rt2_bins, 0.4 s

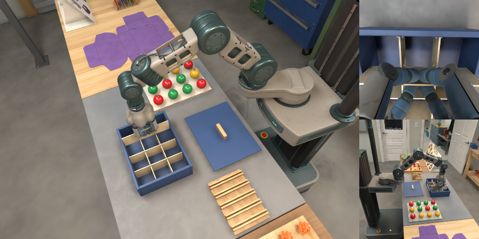R 666 -60 101, -1 0 -100, -77 64 1, 5, tips 0 -12 156, 11 0 157, 0 12 156, -11 0 157. Base. Camera 662 509 931, -14 -56 -82, -94 33 -7

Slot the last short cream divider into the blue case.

0 128 128 103 128 128 128 255 128 128 128 128 128 128 128 128 128 128 128 128 128 128 128
